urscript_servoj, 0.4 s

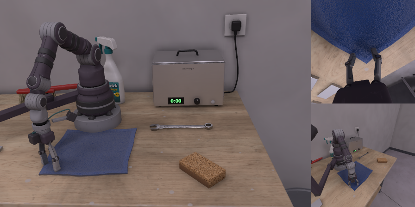R joints 58 51 0 96 0 33 20, 149 -242 18, 0 0 -100, 98 21 0, 44. Camera 871 -451 497, -70 58 -41, 66 75 -5
servoj([1.0200, 0.8920, -0.0024, 1.6773, -0.0038, 0.5714, 0.3409])
rq_move(134)

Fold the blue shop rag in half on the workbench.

servoj([0.9985, 0.9033, 0.0080, 1.6561, 0.0082, 0.5804, 0.3625])
rq_move(169)
